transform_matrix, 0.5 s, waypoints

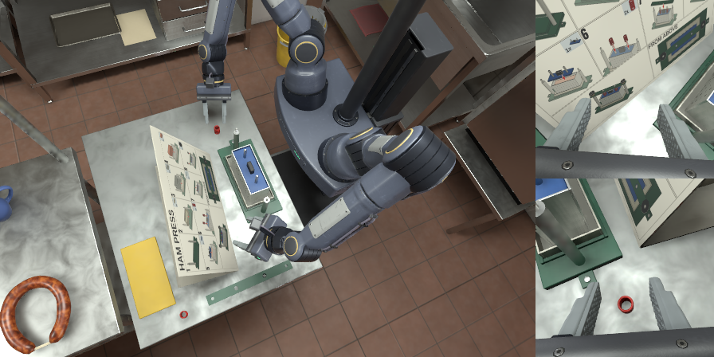R 385 -167 91, 22 61 -76, 94 -34 0, 48. L 449 251 187, 40 -51 -77, -79 -61 0, 66. Base. Camera 553 422 1102, -23 -30 -93, -91 40 10
right matrix: 0.264 0.939 0.221 0.385 0.716 -0.344 0.607 -0.167 0.646 -0.002 -0.763 0.091; gripper: 0.048
left matrix: 0.469 -0.789 0.396 0.449 -0.606 -0.614 -0.506 0.251 0.642 -0.002 -0.766 0.187; gripper: 0.066
base: 0.000 0.000 0.000

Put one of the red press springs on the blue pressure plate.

right matrix: 0.263 0.939 0.221 0.386 0.719 -0.343 0.604 -0.166 0.643 0.000 -0.766 0.084
base: 0.000 0.000 -0.001
